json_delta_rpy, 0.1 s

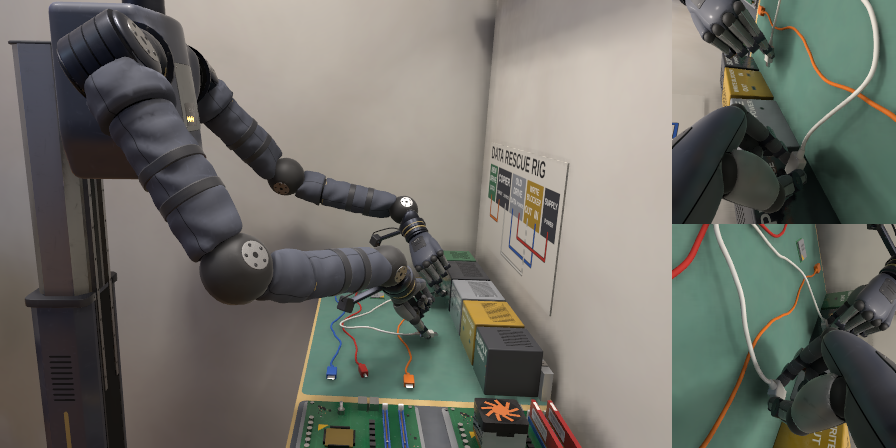R 571 -9 28, 57 0 -82, -1 100 0, 2, tips 15 35 124, 16 62 126, 7 43 69, -10 40 61, -21 40 55. L 651 189 45, 57 -13 -81, 22 98 0, 3, tips 23 -34 123, 16 -60 126, 6 -45 62, -10 -43 56, -22 -42 51. Base. Camera 341 -974 466, 5 97 -22, 100 -4 2

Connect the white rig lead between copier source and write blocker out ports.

{"right": {"position": {"x": 10.6, "y": -0.4, "z": 2.6}, "rotation": {"roll": 0.0, "pitch": 0.1, "yaw": -1.7}, "grip": 0.00, "index": {"index_x": 0.0, "index_y": 1.0, "index_z": 0.0}, "middle": {"middle_x": 0.0, "middle_y": 0.0, "middle_z": -0.9}}, "left": {"grip": 0.00}}
